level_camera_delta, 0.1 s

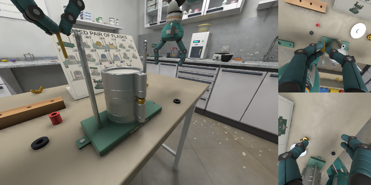R 137 47 457, -1 100 1, 96 2 -27, 88, tips 0 -53 145, 12 52 147, -12 52 147. L -144 -43 198, -1 100 0, 56 0 83, 4, tips 0 10 145, 12 -11 147, -12 -11 146. Base. Head -32 24. Camera 175, 0 41 91, 100 0 0

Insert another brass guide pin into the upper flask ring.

R500500500500500500499t500500500i500500500m500500500 L562488495500493500496t500492496i500506497m500506498
